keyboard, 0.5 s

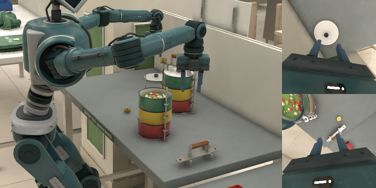R 191 519 1449, 0 100 0, 100 0 0, 45. L 91 625 2268, 0 100 -1, -99 0 12, 50. Base. Camera 1584, 1 35 94, 100 -3 0

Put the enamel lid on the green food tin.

R> d51 r7 s18 e10 j1 L> d11 f67 w4
